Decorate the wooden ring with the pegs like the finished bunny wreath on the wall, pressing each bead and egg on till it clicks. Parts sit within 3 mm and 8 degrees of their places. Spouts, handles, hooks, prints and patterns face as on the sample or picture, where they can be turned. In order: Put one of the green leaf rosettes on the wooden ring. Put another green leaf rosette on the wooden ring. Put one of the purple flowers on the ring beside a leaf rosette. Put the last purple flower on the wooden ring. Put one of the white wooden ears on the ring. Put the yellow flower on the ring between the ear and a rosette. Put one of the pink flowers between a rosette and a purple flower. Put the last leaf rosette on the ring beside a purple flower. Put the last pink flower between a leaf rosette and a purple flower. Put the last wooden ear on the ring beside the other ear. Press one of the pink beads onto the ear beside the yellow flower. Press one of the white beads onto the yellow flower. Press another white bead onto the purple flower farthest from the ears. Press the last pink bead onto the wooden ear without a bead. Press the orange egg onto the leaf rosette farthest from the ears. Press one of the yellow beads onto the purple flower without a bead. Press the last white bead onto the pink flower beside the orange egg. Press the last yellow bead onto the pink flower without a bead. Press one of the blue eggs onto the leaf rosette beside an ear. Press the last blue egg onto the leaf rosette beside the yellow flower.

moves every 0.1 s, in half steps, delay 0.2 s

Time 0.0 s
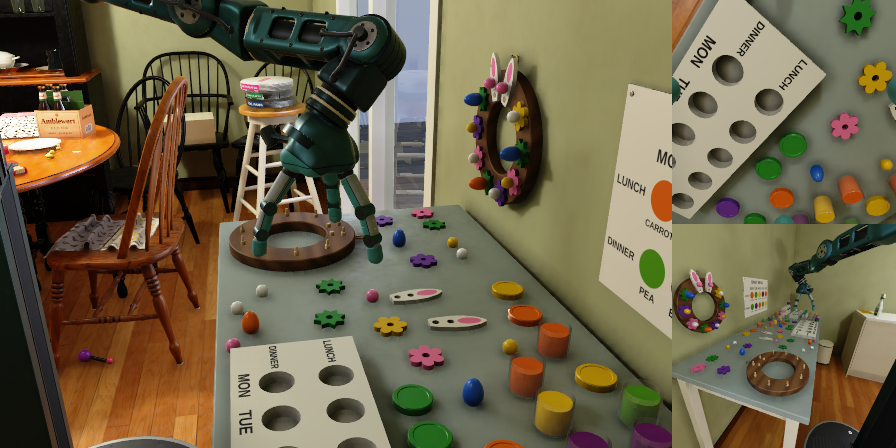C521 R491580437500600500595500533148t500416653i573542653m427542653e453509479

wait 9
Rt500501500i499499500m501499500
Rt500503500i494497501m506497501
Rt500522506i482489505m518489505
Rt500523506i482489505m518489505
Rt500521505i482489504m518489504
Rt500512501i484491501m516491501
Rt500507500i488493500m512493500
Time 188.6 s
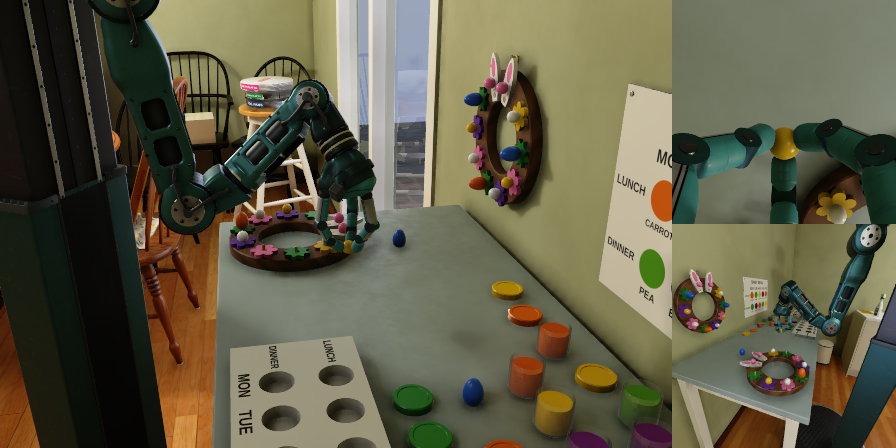C521 R496607498501600500422501562014t500484651i514508651m488507652e430588493

R411502575501468502500
R412502573501464502500
R415504569501462502500
R421508565501460502500
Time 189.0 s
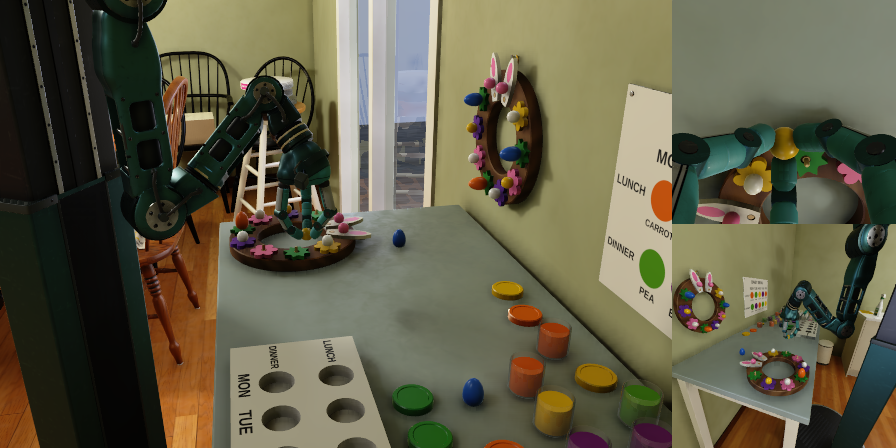C521 R475607515501600499409501541014t500484651i514508651m488507652e418588489

R427514560501462502500
R442524550501468502500
R457530536501476502500
R477522519501486502500
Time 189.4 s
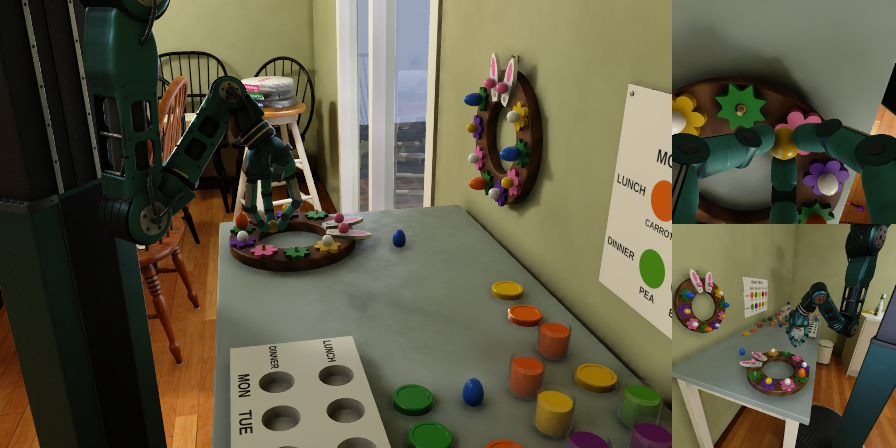C521 R462609525501600499402501519014t500484651i514508651m488507652e415588482

hold
hold
R500500500501500502500
hold
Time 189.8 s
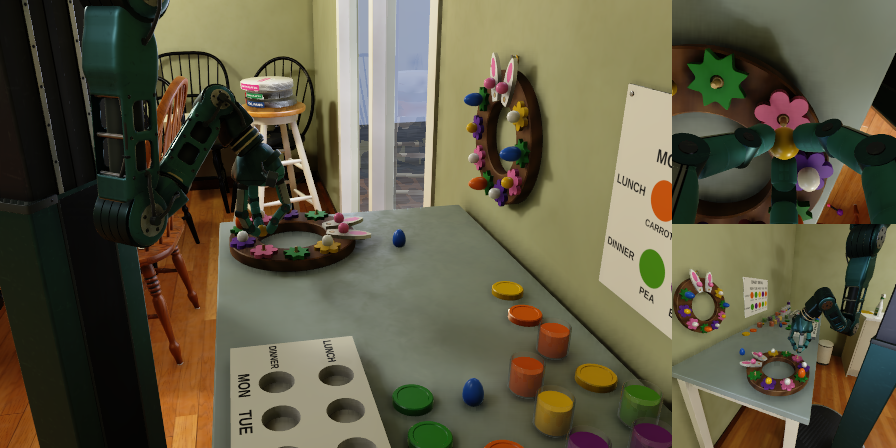C521 R459612527501600500401501513014t500484651i514508651m488507652e415587479

hold
R501522502
R502542503
R501544502
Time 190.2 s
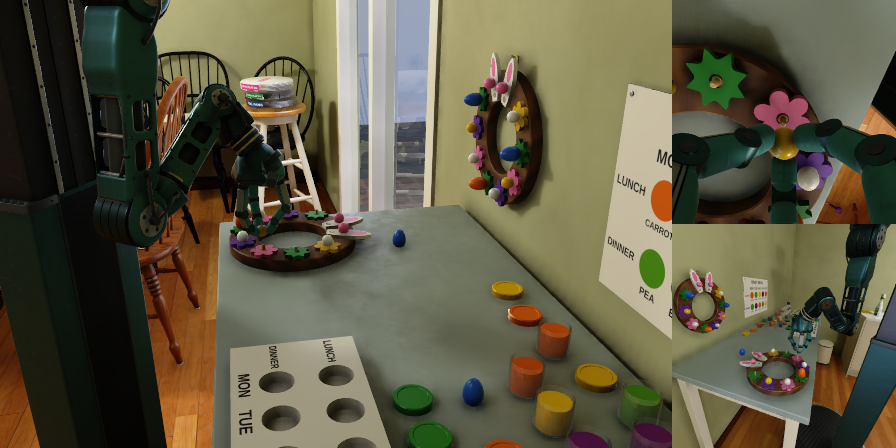C521 R459613528500600500401500513014t500484651i514508651m488507652e414587479

R498534501
R498530501
R500528500
R500524500t500525484i469482477m531483476
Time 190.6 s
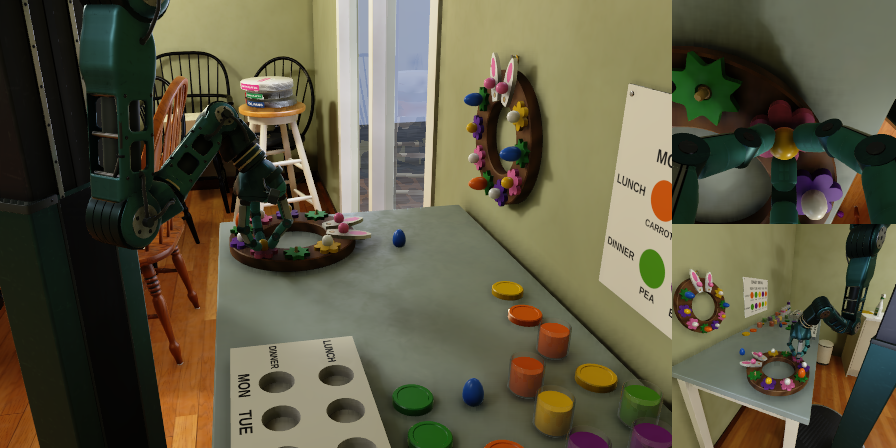C521 R459621528500600500401500513014t500484651i514508651m488507651e413586476

Ri469482476m531482475
R500512500
R500502500
R500494500
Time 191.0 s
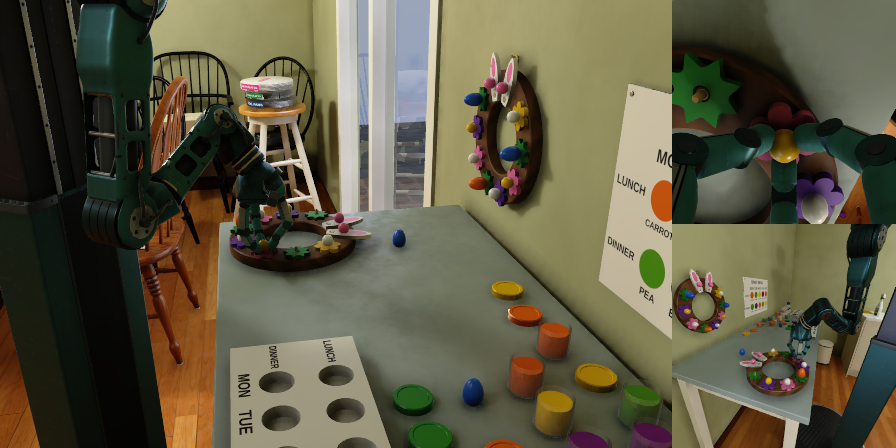C521 R459621528501600500401501513014t500484651i514508651m488507651e412586476

R500488500
R500488500
hold
hold
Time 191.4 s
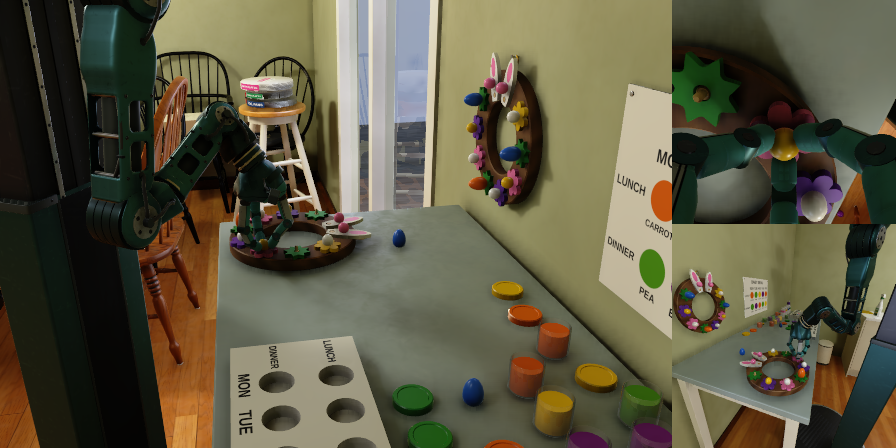C521 R459619528500600500401500513014t500484651i514508651m488507651e413587476

hold
R499498498t500513494i483490490m518490489
R499500498t500499500i499500500m501500500
Ri501500500m499500500
R500496500t500499499i501501499m499501499
R500486500t500499499i501501499m499501499
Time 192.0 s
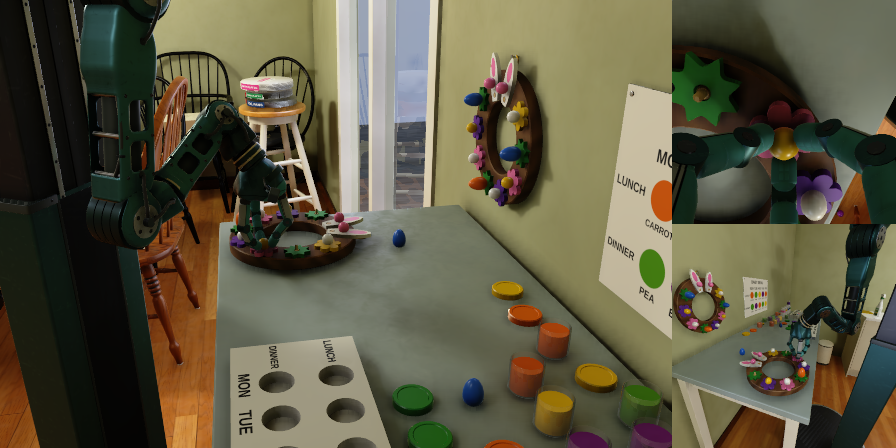C521 R459619528500600500401500513018t500482652i515509652m487508652e413587476

R504474502t500498500i502501500m498501500
R529464509500498500500t500492501i507504501m491505501
R559462517m491505501
R586472524500496500500t500494501i506503501
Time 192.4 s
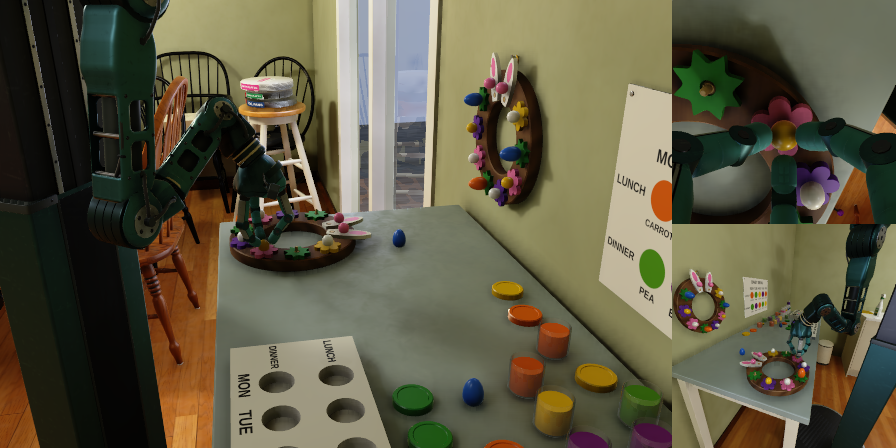C521 R460616528500600500401500513021t500481651i517510651m485508652e414587480

R602486528500494500500m496502500
R608496530
R608498530499496498500t500499500
R607498531499494498500
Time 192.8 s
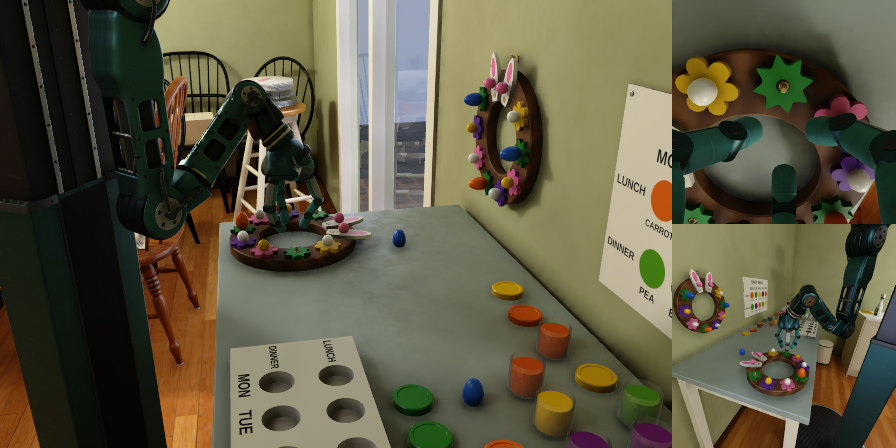C521 R481611534499600500400499510037t500474652i523513652m477513652e425588495

R607500531500494497500
R606500530502494499500
R606502530
R606506530502496499500
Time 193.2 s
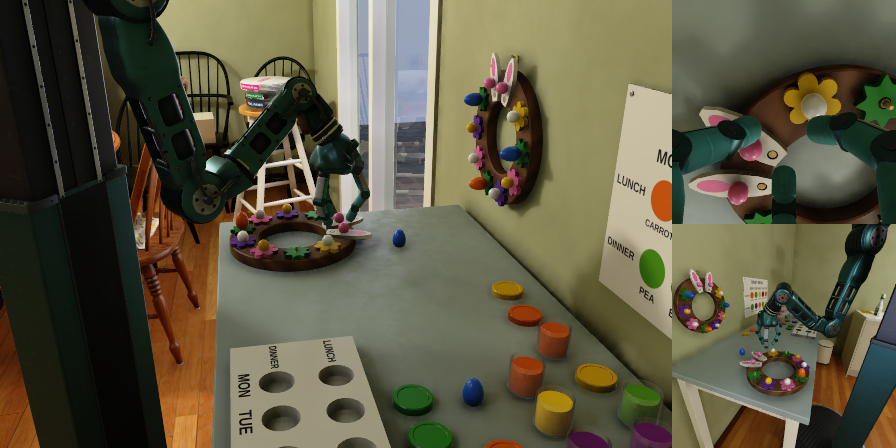C521 R501611539500600500400500506037t500473652i523513652m477513652e440585506

R603512529500494497500
R582522524
R555530517
R526524508502498499500
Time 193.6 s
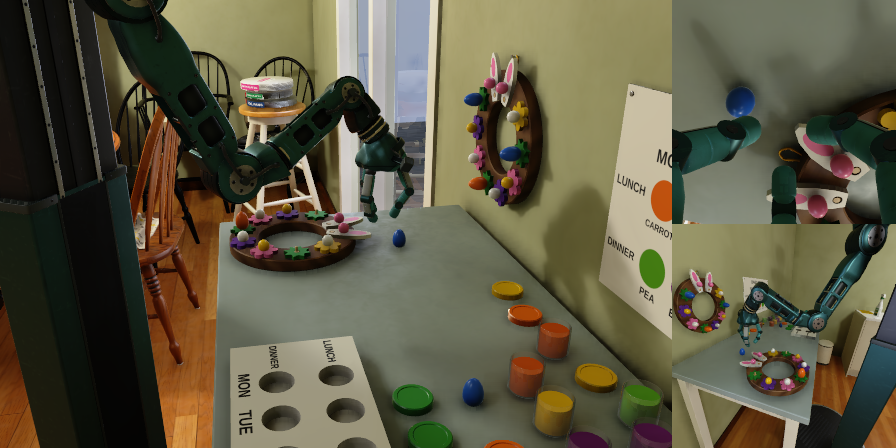C521 R522612545499600500400499502037t500473652i523513652m477513652e454578513

hold
hold
R498500501
R500504500
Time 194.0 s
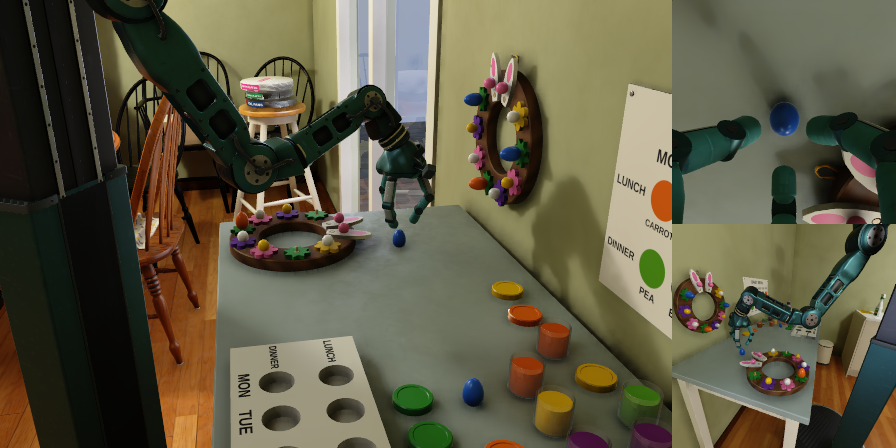C521 R527616547500600500400500501037t500473652i523513652m477513652e456577513

R500520500
R500538500
R498544501
R498538501499500498500
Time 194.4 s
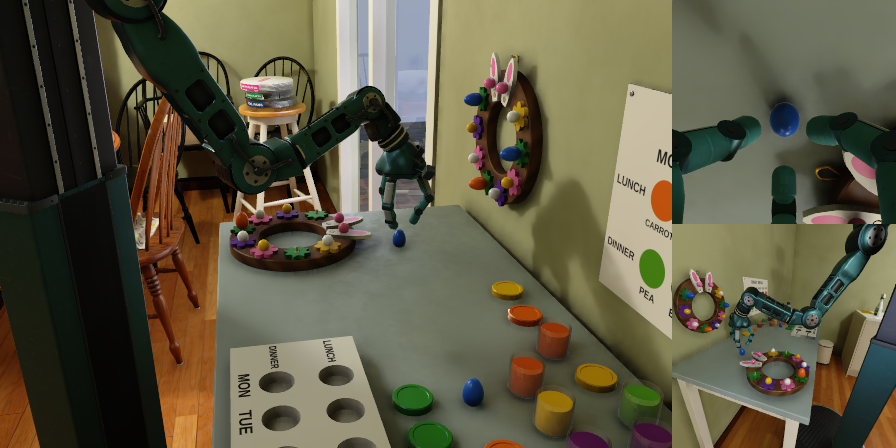C521 R527619547500600500400500501037t500473652i523513652m477513652e456578513

R500528500
R500520500
R500512500
hold
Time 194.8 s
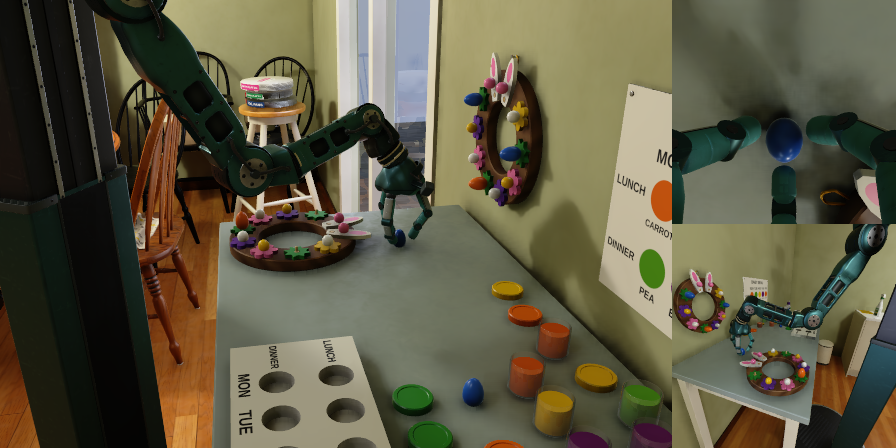C521 R527626547500600500400500501037t500473652i523513652m477513652e454578512

hold
hold
Rt500504500i496498500m504498500
hold
Rt500504500i496498500m504498500
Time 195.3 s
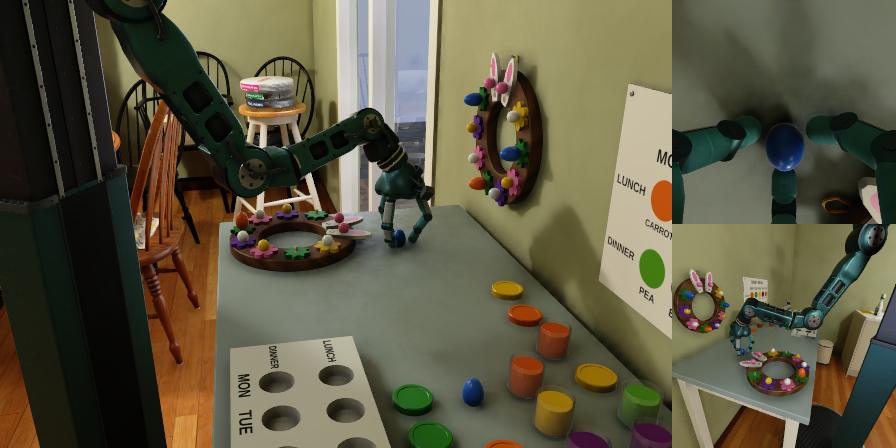C521 R527627547501600500400501501036t500473652i523513652m477513652e454578512

Rt500504500i496497500m504498500
Rt500504500i496498500m504498500
Rt500504500i496497500m504498500
Rt500499500i499500500m502499500
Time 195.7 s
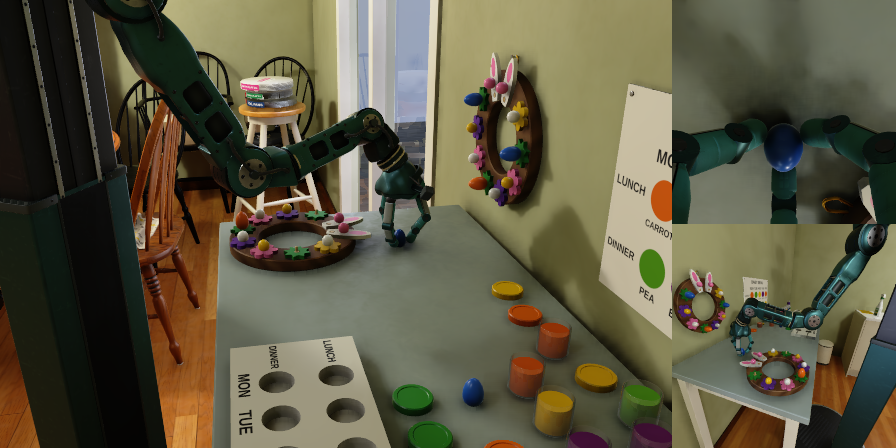C521 R527627547501600500400501501026t500479652i518510653m482511653e454578512

Rt500509496i487492493m513493493
Rt500520489i474485483m525485483
Rt500528484i466481474m533481474
hold
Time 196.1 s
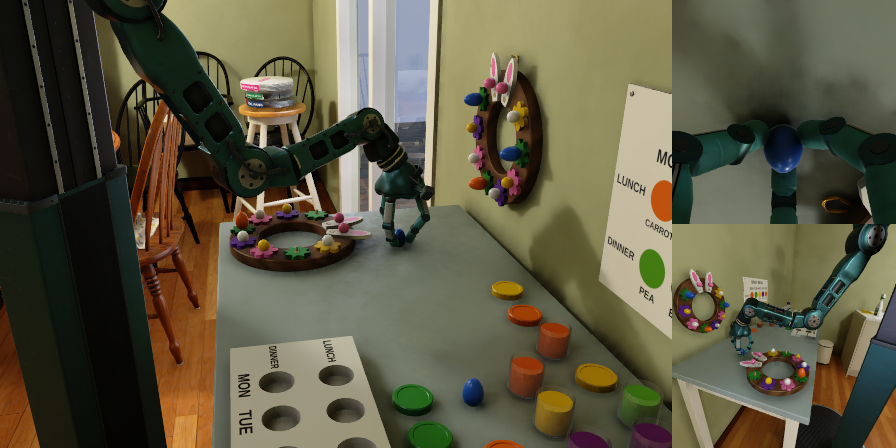C521 R527627547501600500400501501022t500480652i516509652m484509652e454578512

Rm532482476
Rt500525485
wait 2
R500480500
R497458500
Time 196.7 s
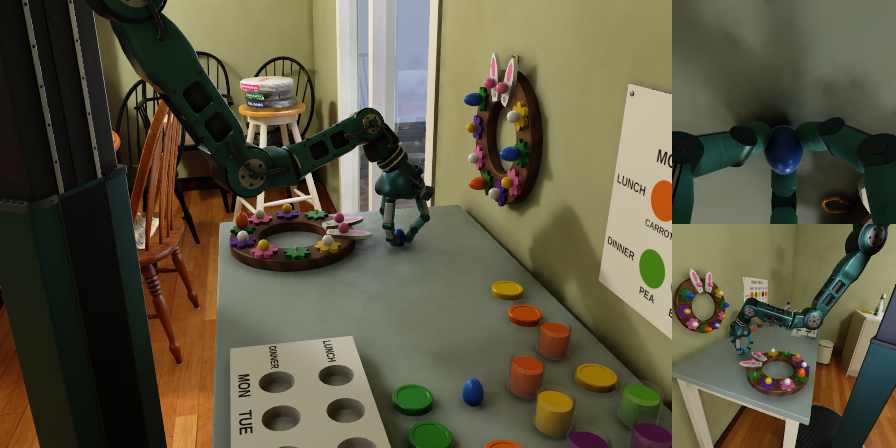C521 R527627547501600500400501501020t500481651i516509652m484509651e454578512

R489430508
R473418517
R452422532500498500500
R431442545498496501500
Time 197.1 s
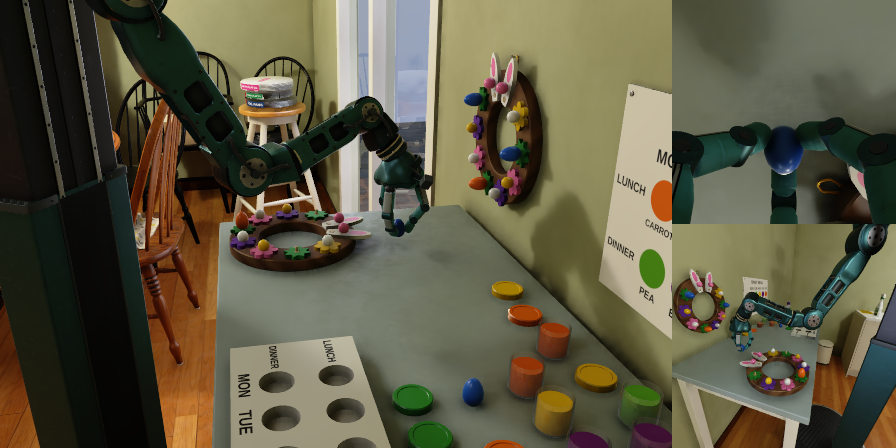C521 R526617548501600500400501501020t500481651i516509652m484509651e455578514

R418468554500494503500
R412486559
R410496560500496500500
R409502561500496500500
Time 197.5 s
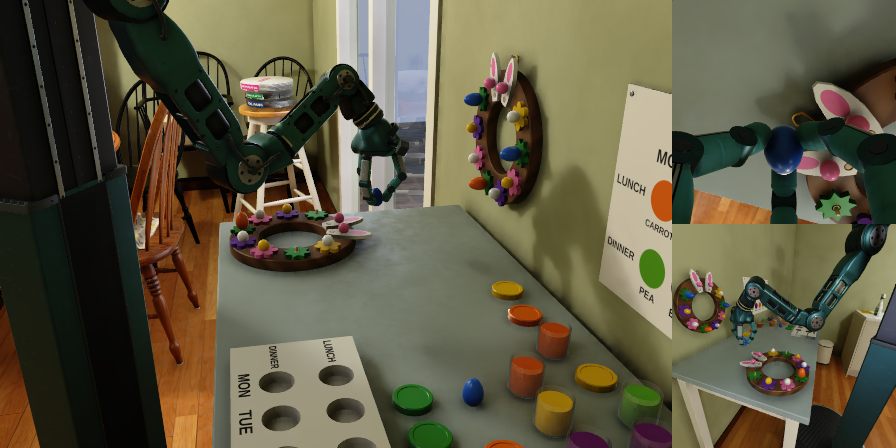C521 R509606559500600500400500498020t500481651i516509652m484509651e449579518

R410506560501496502500
R415512557500496503500
R430522546498496501500
R451528531500496500500
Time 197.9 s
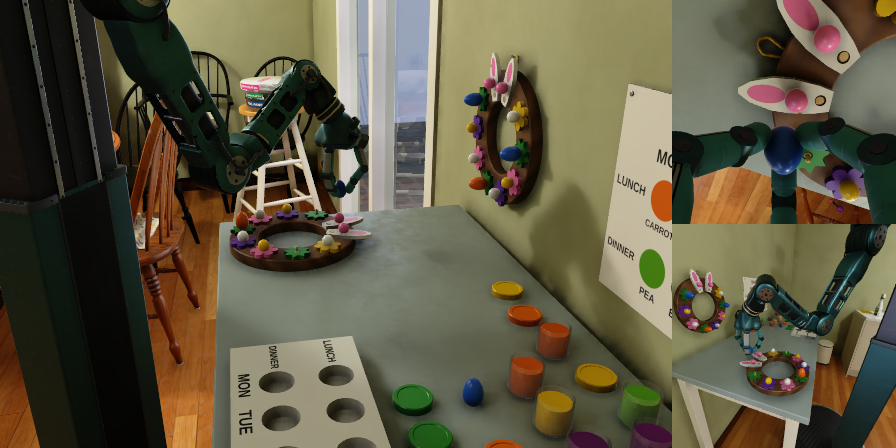C521 R493607570501600500400501496020t500481651i516509652m484509651e441580521

R475520516
hold
hold
hold
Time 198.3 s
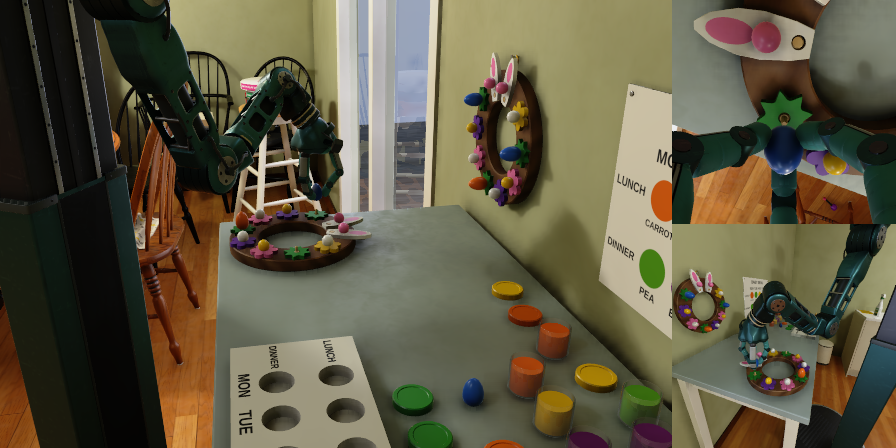C521 R484611576501600500400501494020t500481651i516509652m484509651e437581522

hold
R503520500
R503540500
R502544499
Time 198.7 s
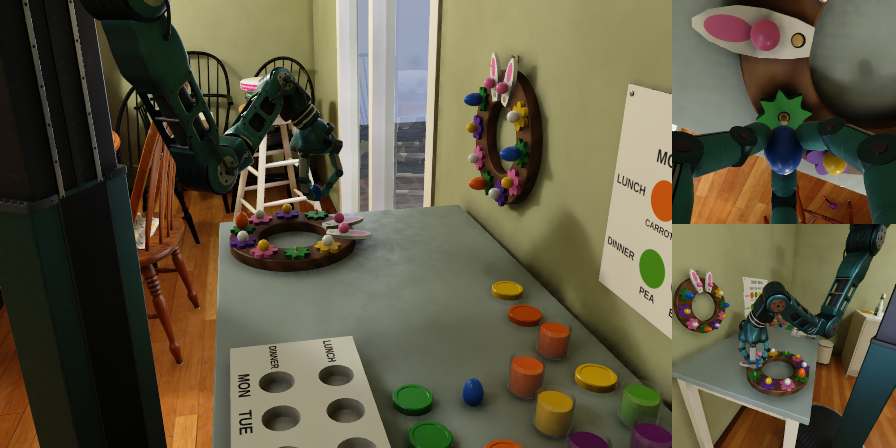C521 R484611576501600500400501494020t500481651i516509652m484509651e437581521

R500534500501500502500
R500530500
R500528500
R500526500
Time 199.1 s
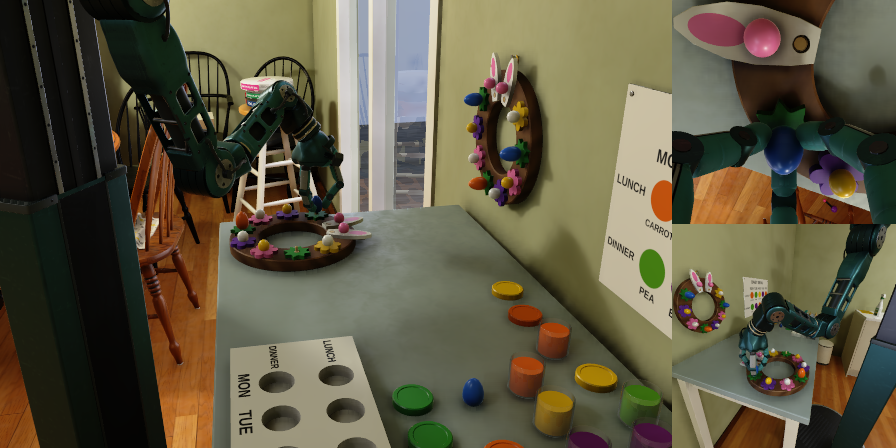C521 R484619576500600500400500494020t500482651i516509651m484509651e436582519

hold
R501514502
R501504502
R501496502
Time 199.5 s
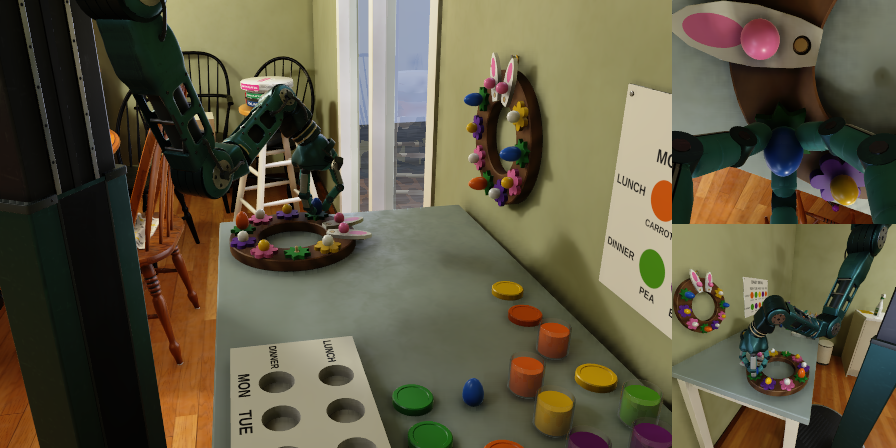C521 R484619576501600501400501494020t500482651i516509651m484509651e436582519

R501488502
R501488502
hold
hold
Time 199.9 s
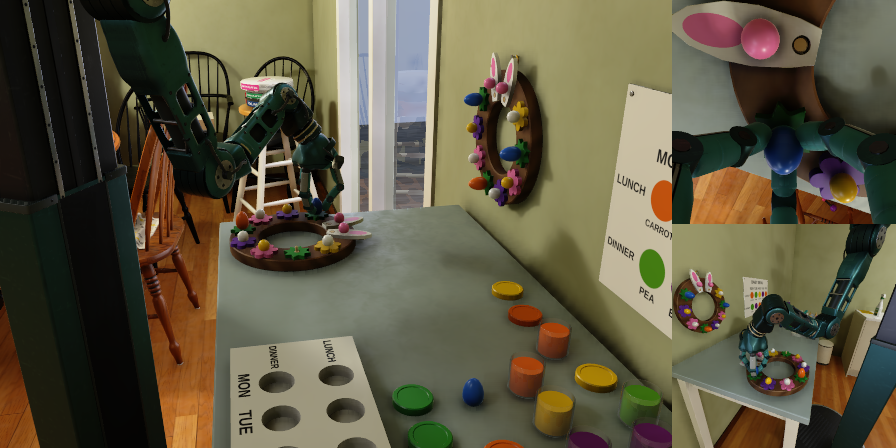C521 R484619576499600500400499494020t500482651i516509652m484509651e437582520

R500494500
hold
hold
R500500500t500520489i473484481m526485482
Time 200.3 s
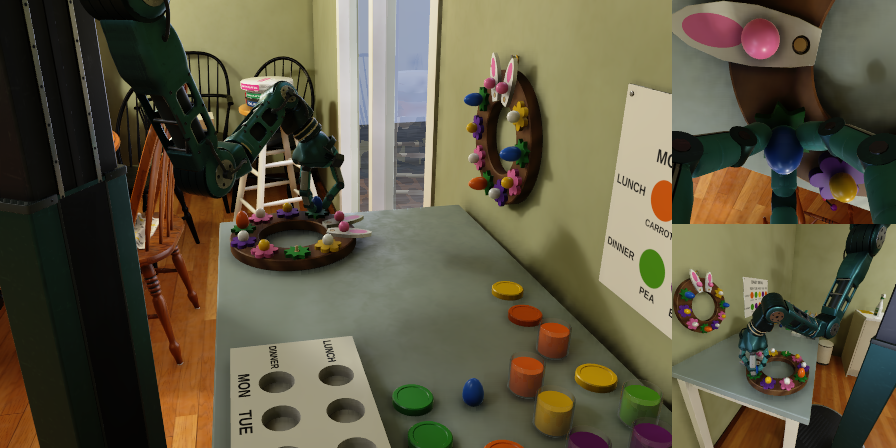C521 R484618576500600500400500494020t500482651i516509652m484509651e437582520

R500502500t500508497i489494495m511494495
Rt500499500i500500501m500500501
R500494500t500499500i501501500m499500500
R499472498t500499499i501501499m499501499
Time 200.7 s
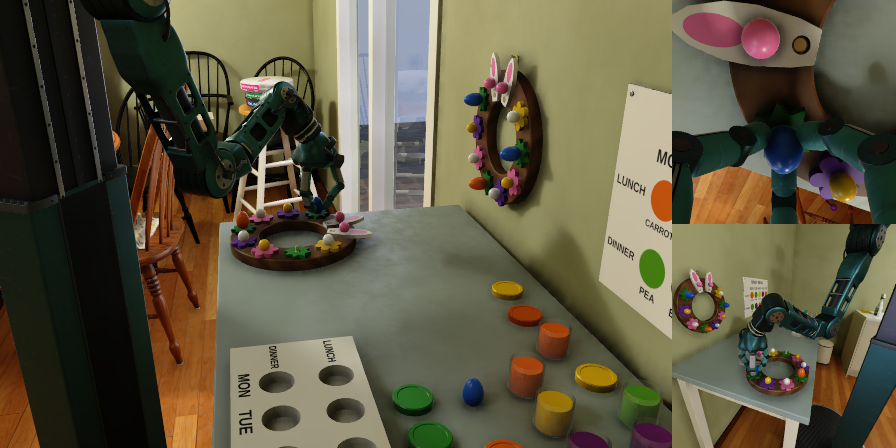C521 R484619576500600500400500494022t500480652i517510653m483510652e436582519

R501454492t500498500i501501499m499501499
R512452462500506500500t500496500i504503500m495503500
R526462427498512501500t500496501i506503501
R533478402498516501500t500496501m495503501
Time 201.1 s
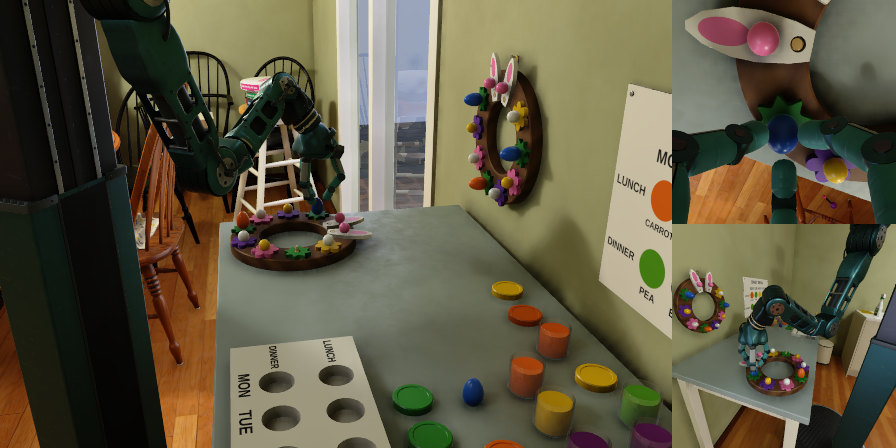C521 R485611573500600501400500495027t500478651i519511652m481511652e438581520

R536492393500518500500t500497501i503502500
R536500390499518498500
R537502391497518500500
R537500394497518500500t500499500
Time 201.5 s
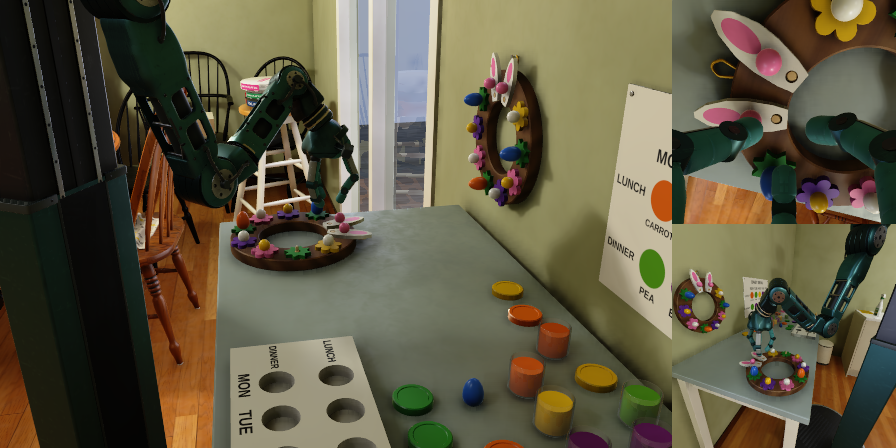C521 R492608552500600501400500507037t500474652i523513652m477513652e437584510

R536500393498518501500
R537500391500518500500
R537502391500518500500
R538500393499520498500
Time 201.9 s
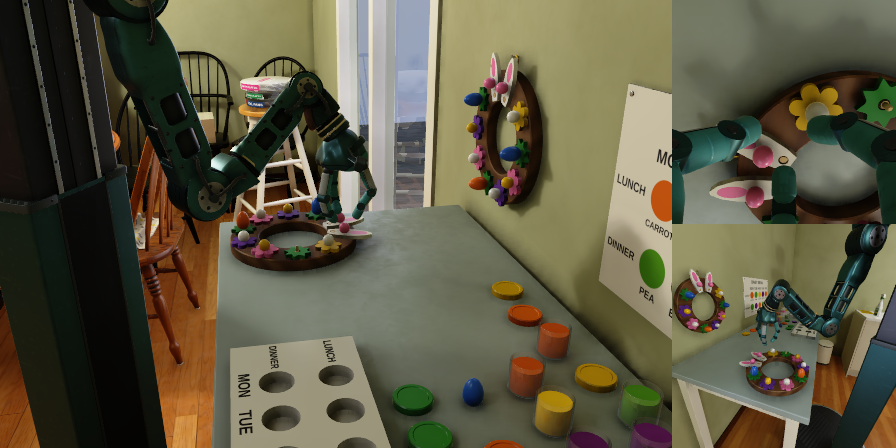C521 R500608530499600501402499520038t500473652i523514652m477513652e437586502

R537500394497520500500
R537500394497518500500
R536500393499518498500
R537500391499518498500
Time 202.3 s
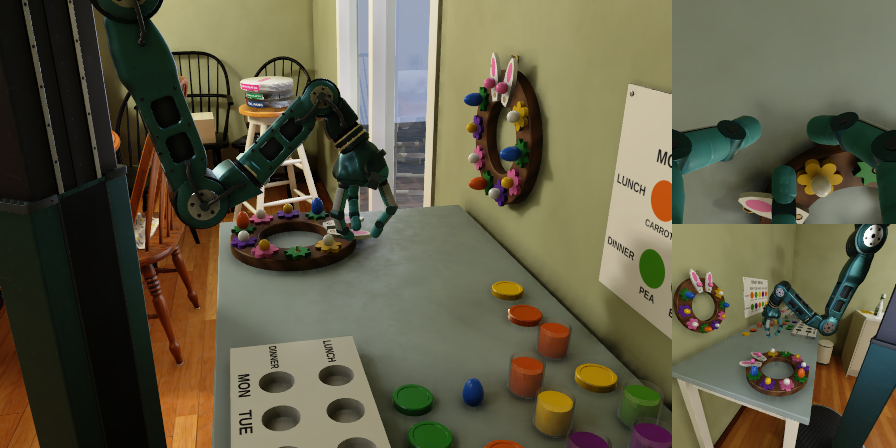C521 R508608507500600500406499533038t500473652i523514652m477513652e438586496

R537500391499518498500
R537500394498518501500
R537498394498518501500
R537498394499518498500
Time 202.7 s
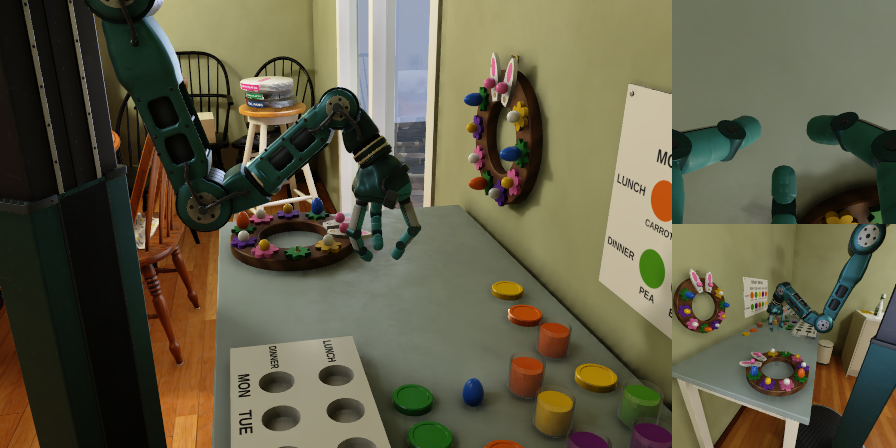C521 R515608485500600501411499545038t500473652i524514652m477513652e444585491

R537500391499518498500
R537500391499518498500
R537500391499518498500
R537500394497518500500
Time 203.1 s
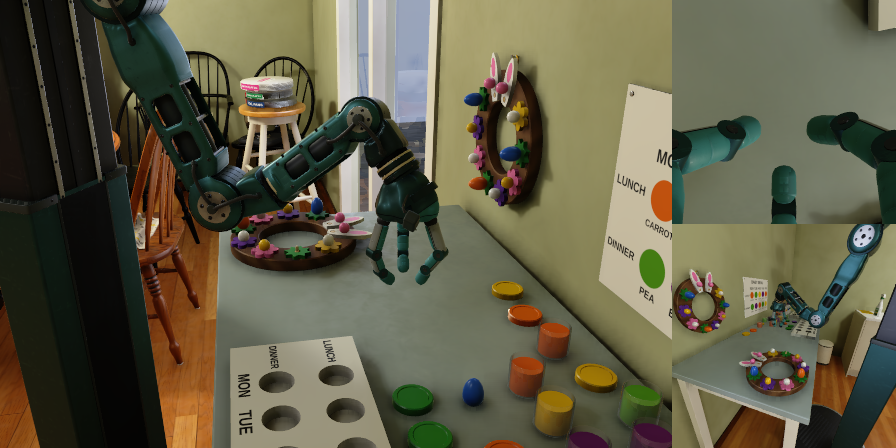C521 R523608462500600501418499557038t500473652i524514652m477513652e452582484

R537500394497520500500
R537498394499520498500
R536500393499518498500
R537506394499518498500
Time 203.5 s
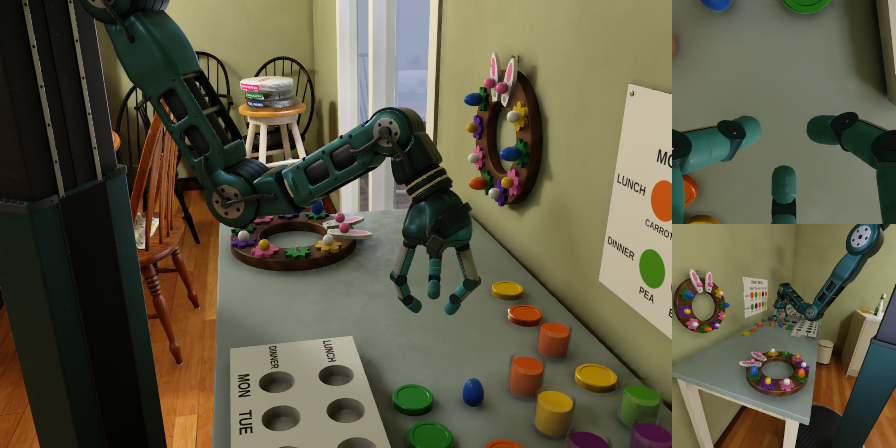C521 R531608440500600500426499567038t500473652i524514652m477513652e461576474

R534516401499518498500
R526532427500514500500
R515544457497512500500
R507534483
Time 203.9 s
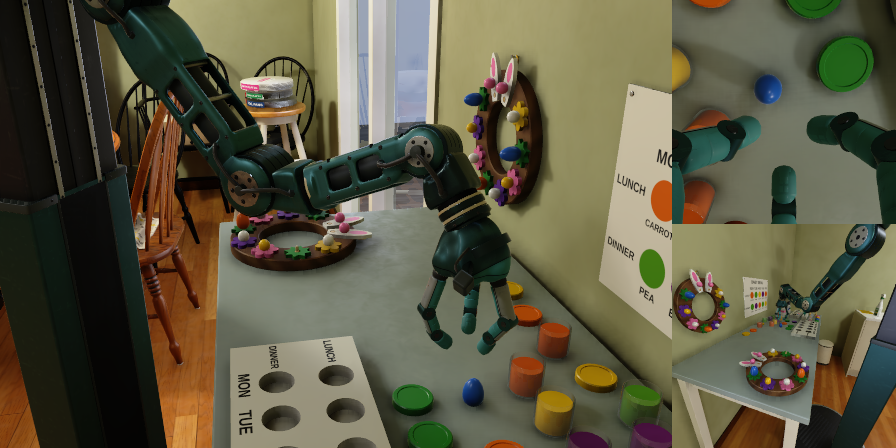C521 R538612420500600501435499576038t500473652i524514652m477513652e469568464

hold
hold
R498500501500500500500
R500504500
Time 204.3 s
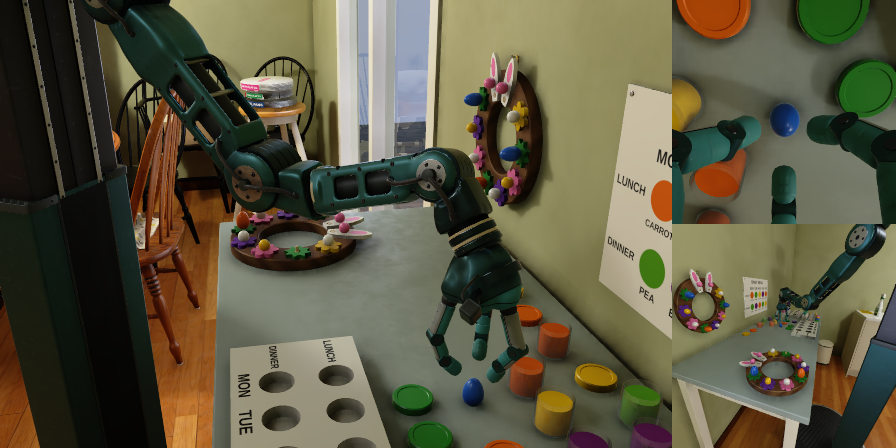C521 R538616418500600500437500578038t500473652i524514652m477513652e470567463

R501520502
R500538503
R500544503
R498538501
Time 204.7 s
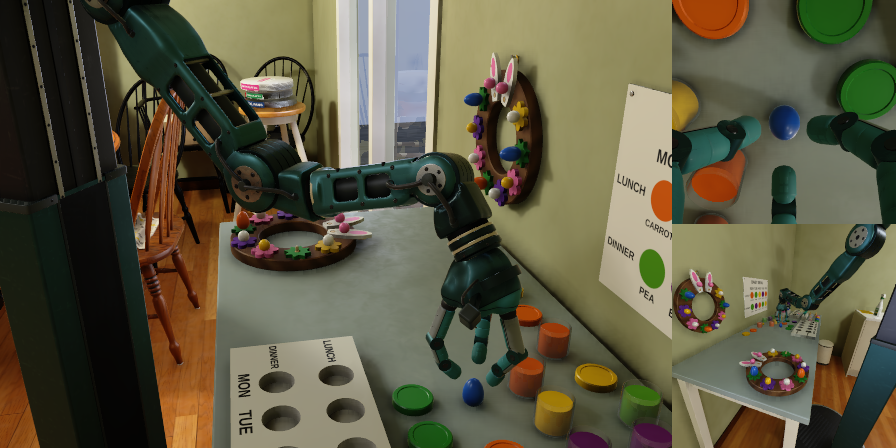C521 R538620418500600500437500578038t500473652i524514652m477513652e470567464

R500528500
R500522500
hold
R500504500
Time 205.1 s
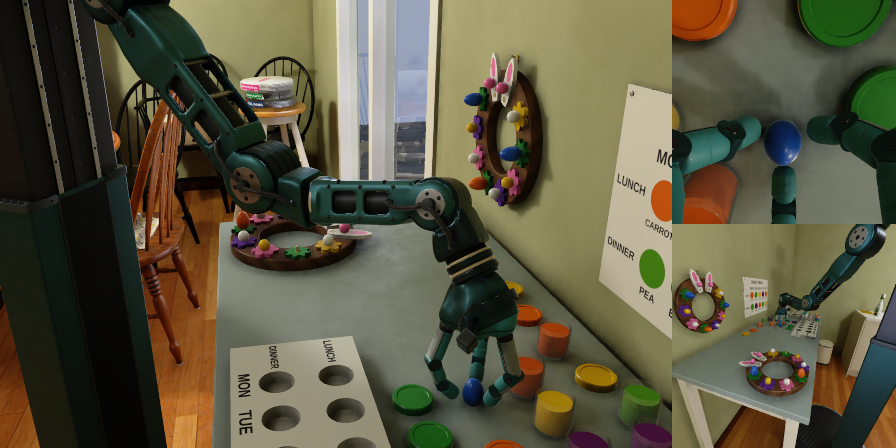C521 R538626418500600500437500578038t500473652i524514652m477513652e470567464

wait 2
Rt500504500i496498500m504498500
hold
Rt500504500i496498500m504497500
Rt500504500i496498500m504497500
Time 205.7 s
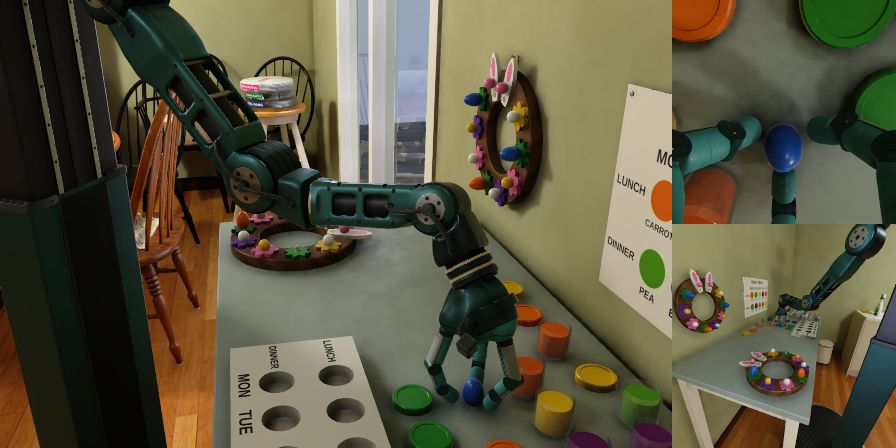C521 R538627418500600500437500578035t500475652i522513652m478513653e470567464

Rt500504500i496498500m504498500
Rt500504500i496498500m504497500
Rt500499500i499500500m501500500
Rt500510496i487492493m514492493
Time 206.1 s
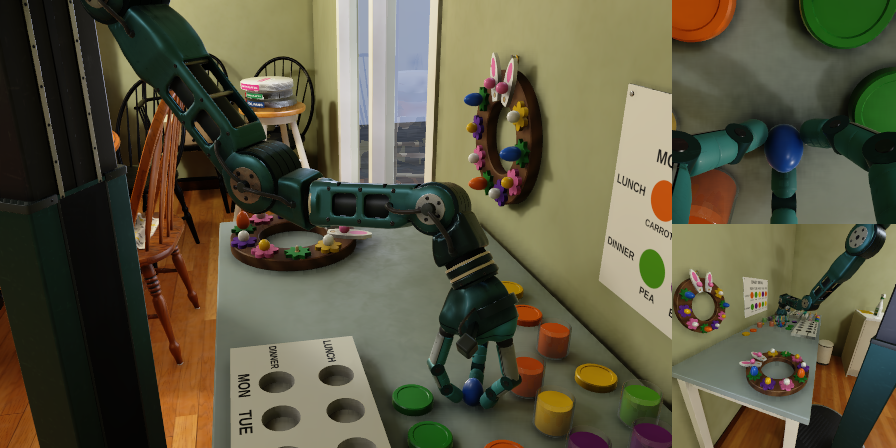C521 R538627418500600500437500578025t500479652i518511653m482510653e469567464

Rt500520489i474485483m526485483
Rt500528483i467481474m533481473
Rt500527484i468481476m532481475
Rt500526485
